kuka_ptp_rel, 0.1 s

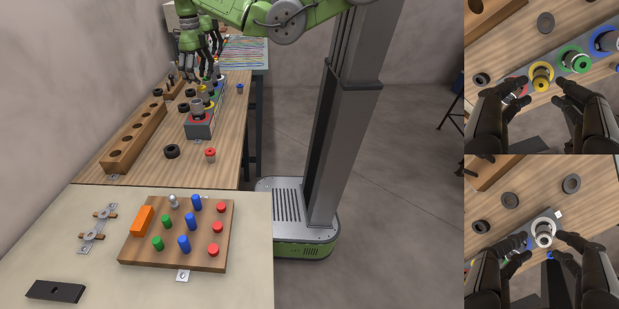R joints -2 -43 88 68 119 150 -117, 399 -182 1024, -2 1 -100, -53 -85 0, 43, tips 18 -29 147, 18 30 146, -18 25 145, -18 -25 146. L joints -21 -39 88 62 60 -147 140, 397 79 1025, -1 1 -100, -51 -86 0, 43, tips 18 30 146, 18 -29 147, -18 -25 145, -18 25 145. Torso joints 824. Base. Camera 192 821 1304, 12 -76 -64, -99 -10 -7

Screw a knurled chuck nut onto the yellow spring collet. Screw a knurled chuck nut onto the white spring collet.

R: PTP_REL {A1 1.59, A2 4.92, A3 -3.58, A4 -2.45, A5 1.94, A6 -2.46, A7 0.35}
R: GRIP(46.3)
R: SET_thumb({thumb_x -0.5, thumb_y -2.0, thumb_z 0.0})
R: SET_index({index_x 0.0, index_y 3.1, index_z 0.1})
R: SET_middle({middle_x 0.0, middle_y 3.4, middle_z 0.3})
R: SET_ring({ring_x 0.0, ring_y -2.6, ring_z -0.3})
L: PTP_REL {A1 -0.74, A2 4.90, A3 -3.02, A4 -3.06, A5 -1.89, A6 2.46, A7 0.03}
L: GRIP(46.9)
L: SET_thumb({thumb_x 0.0, thumb_y 1.0, thumb_z 0.0})
L: SET_index({index_x 0.0, index_y -1.7, index_z 0.5})
L: SET_middle({middle_x 0.0, middle_y -1.9, middle_z 0.1})
L: SET_ring({ring_x 0.0, ring_y 1.6, ring_z 0.1})
